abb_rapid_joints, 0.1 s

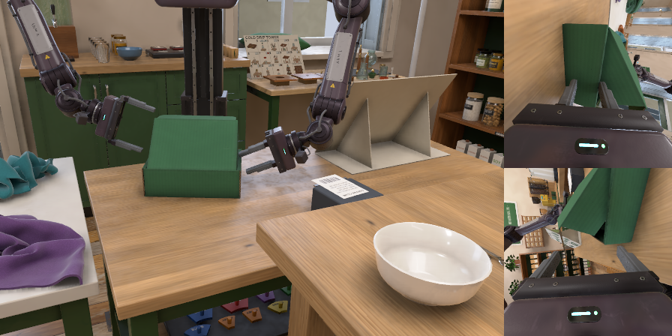R joints 48 59 -118 91 10 43 -63, 303 -126 127, 3 95 -32, 12 -32 -94, 110. L joints 46 47 -115 66 10 53 -52, 369 161 63, 0 -92 -39, -1 -39 92, 42. Torso joints 901. Base. Camera 1432 162 484, -92 1 -38, 0 100 3
T_ROB_R: MoveAbsJ [48.0,59.5,-117.9,90.9,9.8,43.2,-63.5], vmax, fine, tool0;
T_ROB_R: g_MoveTo 109.7;
T_ROB_L: MoveAbsJ [45.7,46.9,-115.4,65.6,10.3,53.2,-51.5], vmax, fine, tool0;
T_ROB_L: g_MoveTo 42.1;
Set_torso [901.1];
Set_base [0.0,0.0,0.0];

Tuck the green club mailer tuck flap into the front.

T_ROB_R: MoveAbsJ [48.9,58.4,-118.2,90.5,8.9,43.1,-64.1], vmax, fine, tool0;
T_ROB_L: MoveAbsJ [46.0,46.7,-116.1,65.6,9.6,51.4,-51.7], vmax, fine, tool0;
T_ROB_L: g_MoveTo 39.6;
